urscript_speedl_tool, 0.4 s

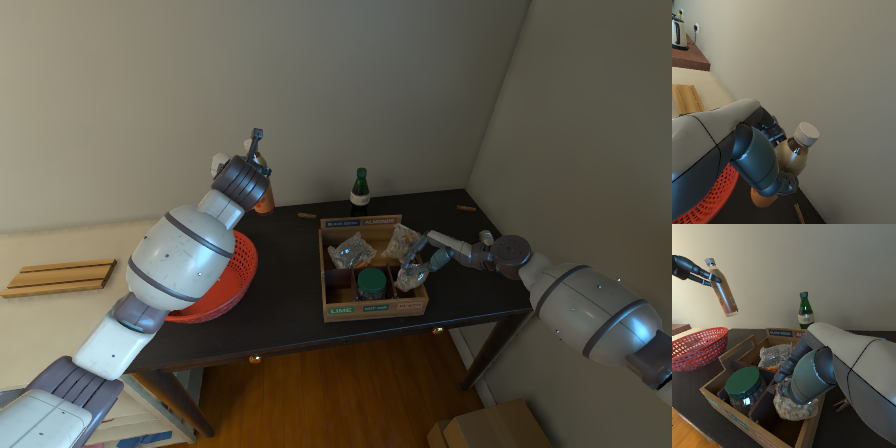R 200 645 546, -70 71 -10, -30 -16 94, 0, tips 16 46 153, 30 60 154, 6 73 154. L -225 437 707, 28 55 79, 94 -1 -33, 51, tips 21 -16 153, 29 -88 155, 6 -87 155. Base. Head 8 42. Camera 1533, 0 67 74, 100 0 0

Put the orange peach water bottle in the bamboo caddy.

speedl(in_tool([-0.003, 0.028, -0.004, 0.14, 0.03, -0.17]), a=5) # right
rq_move(255) # right
set_thumb([0.004, 0.013, -0.006]) # right
set_index([0.000, -0.008, -0.003]) # right
set_middle([0.000, -0.006, -0.002]) # right
speedl(in_tool([-0.027, 0.235, -0.035, -0.07, 0.00, 0.06]), a=5) # left
rq_move(178) # left
set_thumb([0.000, 0.000, 0.000]) # left
set_index([0.000, 0.000, 0.000]) # left
set_middle([0.000, 0.000, 0.000]) # left
set_base([0.000, 0.000, 0.000])
set_head([0.00, 0.00])
